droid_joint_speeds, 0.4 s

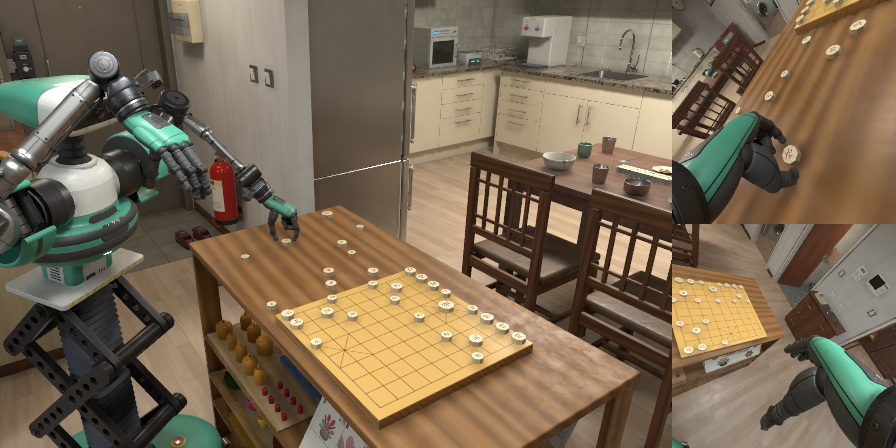R joints 121 46 -64 99 -97 107 -129, 466 -171 428, 0 0 -100, 100 0 0, 96, tips 15 -12 123, 21 106 124, 4 106 125, -13 107 122, -28 104 102. L joints 53 121 -78 130 51 -27 58, 334 476 25, 0 0 -100, -96 -28 0, 27, tips 15 -17 124, 15 -76 125, 6 -44 74, -10 -41 66, -22 -39 60. Torso joints 253. Base. Camera 1076 -924 751, -35 85 -40, 93 37 -2

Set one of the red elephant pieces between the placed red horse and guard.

[0.00, 0.00, 0.00, 0.00, 0.00, 0.00, 0.00, 0.00, 0.000, 0.000, 0.000, 0.000, 0.000, 0.000, 0.000, 0.000, 0.000, 0.000, 0.000, 0.000, 0.000, 0.000, 0.000, 0.04, -0.07, -0.09, -0.03, -0.15, -0.02, 0.11, 0.72, 0.000, 0.000, 0.000, 0.000, 0.000, 0.000, 0.000, 0.000, 0.000, 0.000, 0.000, 0.000, 0.000, 0.000, 0.000, 0.000, 0.000, 0.000, 0.000]
